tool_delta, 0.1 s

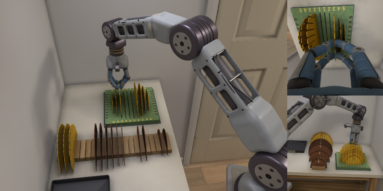R -106 721 949, 1 100 -7, -99 1 -11, 0, tips 19 -6 146, 18 6 146, -18 7 146, -18 -6 146. Base. Camera 854, 0 64 77, 100 0 0

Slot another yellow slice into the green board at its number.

R500500502t500510495i500483492m500486493r500516493 B500500500
